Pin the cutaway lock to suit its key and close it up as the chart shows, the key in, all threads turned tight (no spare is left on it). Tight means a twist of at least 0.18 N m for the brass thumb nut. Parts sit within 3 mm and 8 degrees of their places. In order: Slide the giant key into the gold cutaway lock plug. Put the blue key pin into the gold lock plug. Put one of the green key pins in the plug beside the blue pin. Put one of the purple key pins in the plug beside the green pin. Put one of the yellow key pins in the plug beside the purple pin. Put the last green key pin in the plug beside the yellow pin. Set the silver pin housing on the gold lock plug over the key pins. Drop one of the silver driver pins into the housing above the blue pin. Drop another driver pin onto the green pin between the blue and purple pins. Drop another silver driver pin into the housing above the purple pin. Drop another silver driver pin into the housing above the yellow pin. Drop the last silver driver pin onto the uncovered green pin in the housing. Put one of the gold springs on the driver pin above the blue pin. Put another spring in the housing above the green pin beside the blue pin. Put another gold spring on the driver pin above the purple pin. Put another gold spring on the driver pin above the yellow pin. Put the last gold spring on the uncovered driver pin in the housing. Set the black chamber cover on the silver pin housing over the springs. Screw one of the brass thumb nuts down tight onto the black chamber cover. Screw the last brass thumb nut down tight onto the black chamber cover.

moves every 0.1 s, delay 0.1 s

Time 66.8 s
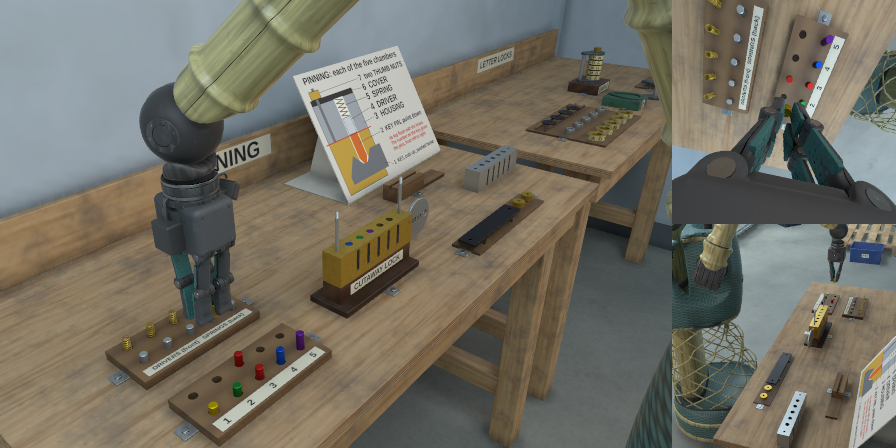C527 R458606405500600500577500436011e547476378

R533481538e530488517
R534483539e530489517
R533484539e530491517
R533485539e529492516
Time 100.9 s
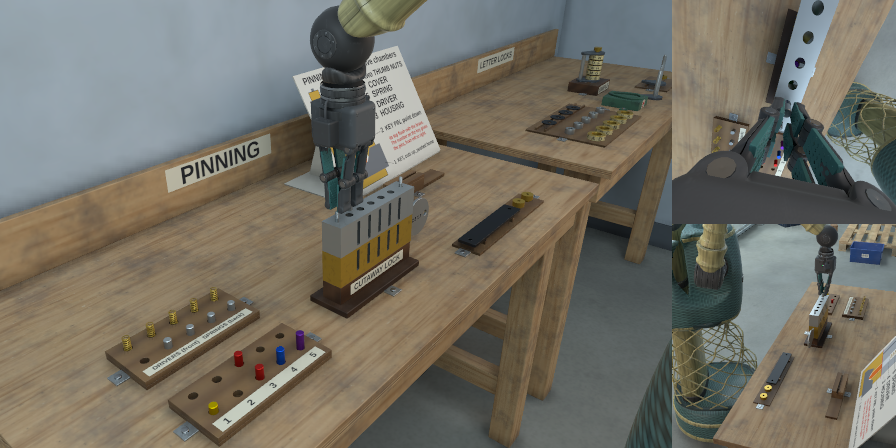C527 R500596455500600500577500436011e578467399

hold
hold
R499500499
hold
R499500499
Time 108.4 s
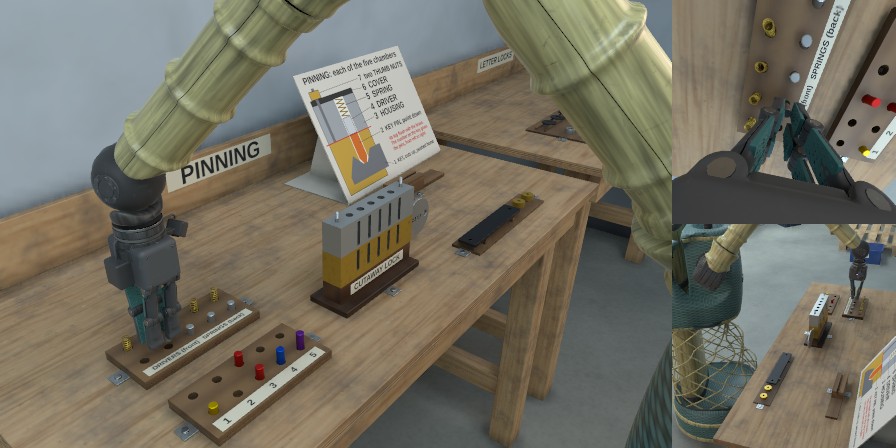C527 R434627418500600500577500436011e520494385

R516453510
R525458516
R533467520
R538474522
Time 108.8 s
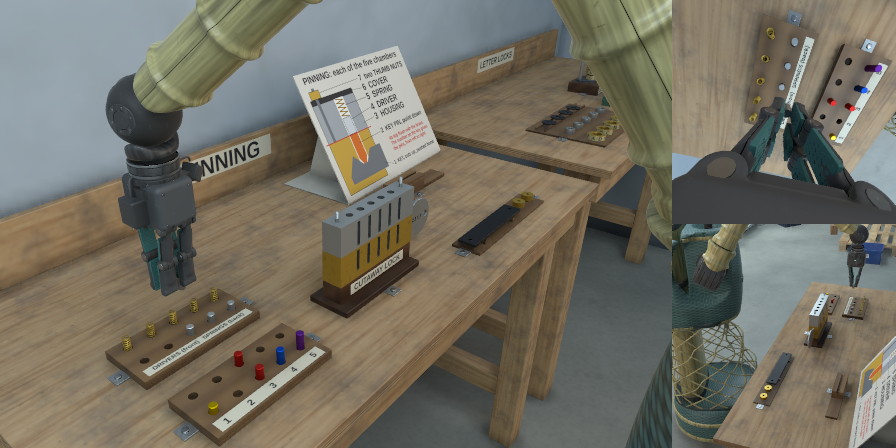C527 R443607423500600500577500436011e533484384

R541480523e533482506
R543483525e532484506
R544485526
R545486526
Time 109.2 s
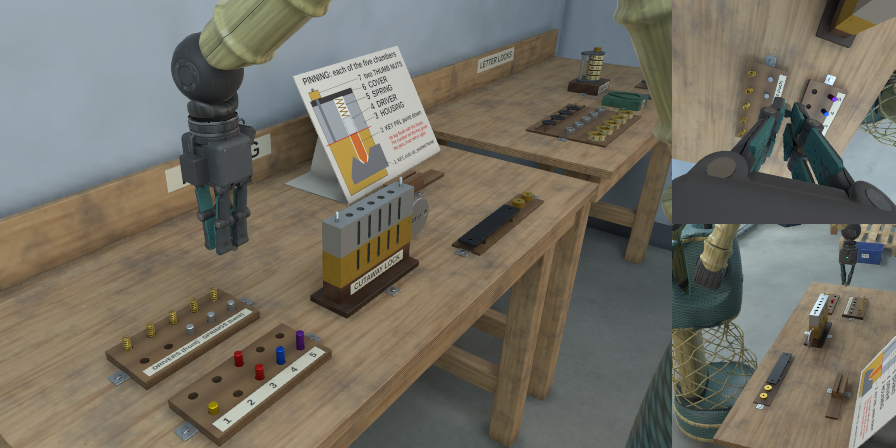C527 R461599434500600500577500436011e548476388

R545486526
R544486526
R544487526e532490506
R544489526e530491504
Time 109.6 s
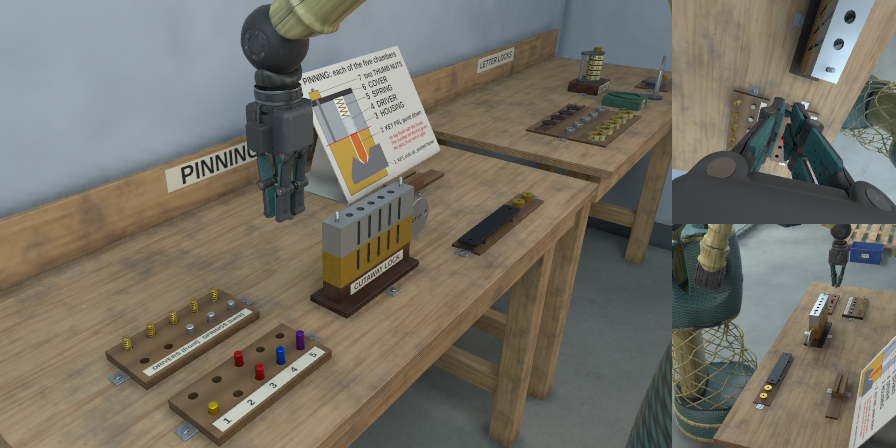C527 R480593446499600500577500436011e565470393

R544491525
R543494524
R536502521e517497503
R527509516e503499498
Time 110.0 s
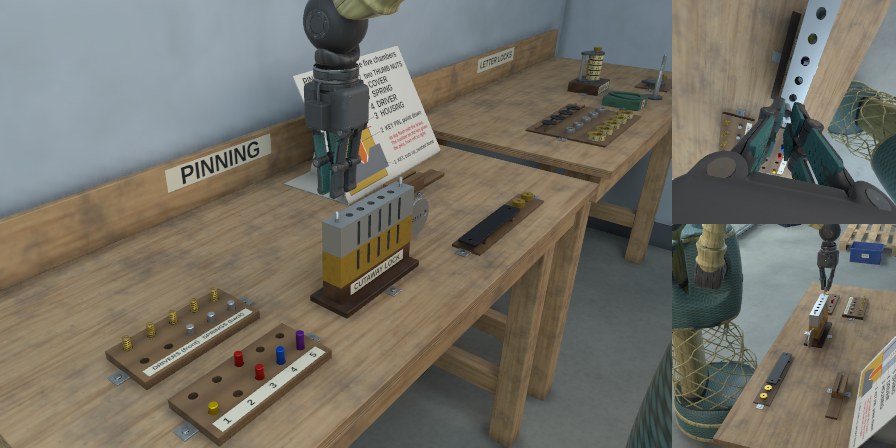C527 R500590457499600499577500436011e579466397

R514513509e494501499
R504514503
R500509501
hold
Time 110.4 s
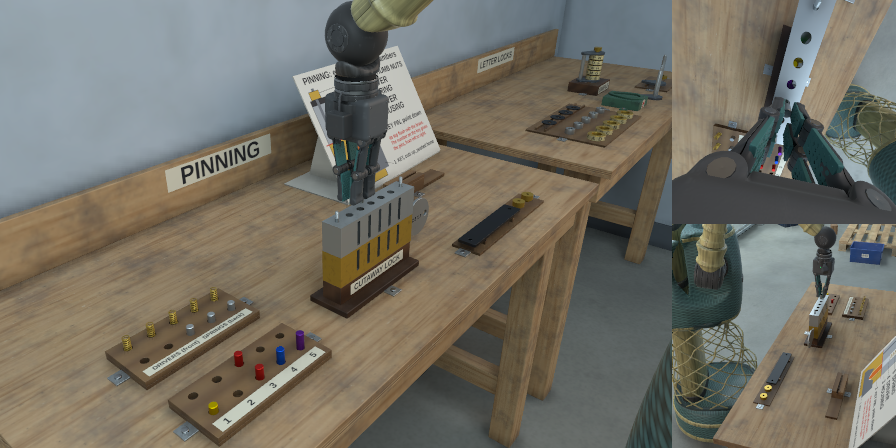C527 R505595461500600500577500436011e579466398

hold
hold
R500500499
R499500498
hold
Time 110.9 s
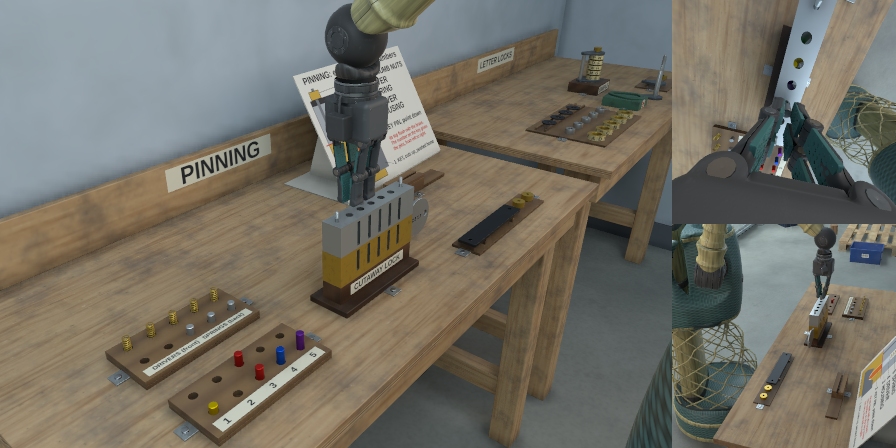C527 R505596461500600500577500436011e578466398

R499500498
R500500499
hold
hold
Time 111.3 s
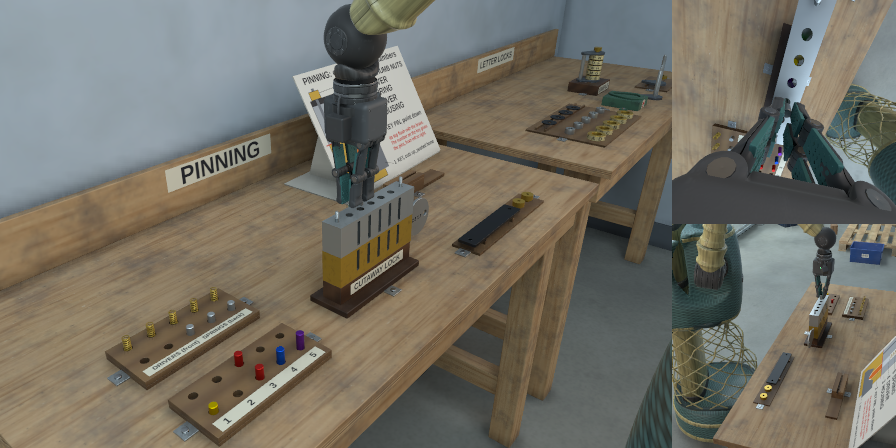C527 R505596460500600500577500436011e578466397

R500500501
R501502502
R501503502
R500504501
R500504500
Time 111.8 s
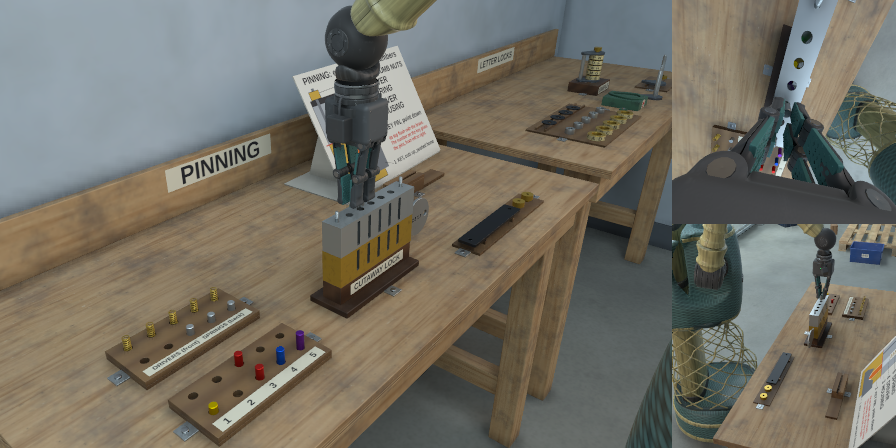C527 R505596461500600500577500436011e578467398

R500504500
R500504500
R500504499
R500505499
